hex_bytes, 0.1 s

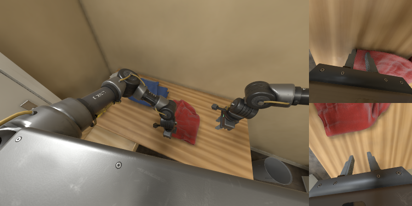R 380 582 239, 2 100 7, 37 -7 93, 39. L 111 719 227, 18 98 0, 36 -7 93, 29. Base. Head 12 56. Camera 1535, 0 83 56, 100 0 0

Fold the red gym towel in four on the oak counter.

800800800800800800A4E8028058067EC7F980BC4A800800800800800
